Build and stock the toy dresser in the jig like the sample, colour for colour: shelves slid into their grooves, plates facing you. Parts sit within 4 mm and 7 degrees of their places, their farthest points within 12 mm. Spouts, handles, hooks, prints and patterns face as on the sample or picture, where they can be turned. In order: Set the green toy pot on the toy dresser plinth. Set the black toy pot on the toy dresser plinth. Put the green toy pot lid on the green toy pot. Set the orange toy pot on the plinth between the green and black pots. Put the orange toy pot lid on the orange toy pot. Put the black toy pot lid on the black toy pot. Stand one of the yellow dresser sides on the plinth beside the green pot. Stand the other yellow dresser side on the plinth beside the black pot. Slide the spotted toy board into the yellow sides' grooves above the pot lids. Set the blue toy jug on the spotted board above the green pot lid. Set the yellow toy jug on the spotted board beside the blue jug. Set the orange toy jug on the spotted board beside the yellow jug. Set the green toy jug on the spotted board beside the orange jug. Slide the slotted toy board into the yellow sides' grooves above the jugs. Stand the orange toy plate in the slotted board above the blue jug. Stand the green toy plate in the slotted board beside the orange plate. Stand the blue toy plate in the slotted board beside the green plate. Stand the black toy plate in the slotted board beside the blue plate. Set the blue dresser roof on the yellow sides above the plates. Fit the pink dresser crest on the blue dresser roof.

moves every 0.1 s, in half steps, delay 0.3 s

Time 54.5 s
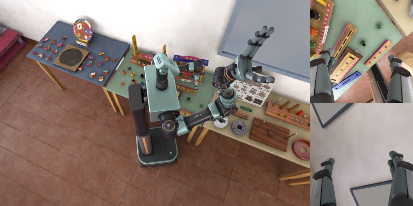C563 R575614347525407472505472596126t500425646i512574647m488574647e586743367 L576887490497599488520488403126t500575646i512427647m488427647e499842496

R494498499 L419540545504480503500t500494500i500511500m500511500
L416540546504478503500t500495500i500511500m500511500
L414540546503478505500t500494500i500511500m500511500
L414540546503478505500t500493500i500510500m500510500
L414540546503478505500t500492500i500504500m500504500
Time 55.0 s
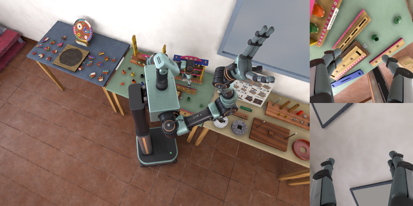C563 R575614347525407472505472596126t500425646i512574647m488574647e586743367 L558897500496599490536492407094t500558646i512446647m488446647e483832509

L414538546504478503500t500492500i500504500m500504500
L414536546504478503500t500498500i500501500m500501500
L412536550502478502500t500497500i500507500m500507500
L414534552502478502500t500500499i500501500m500501500
L417532555504478503500t500496500
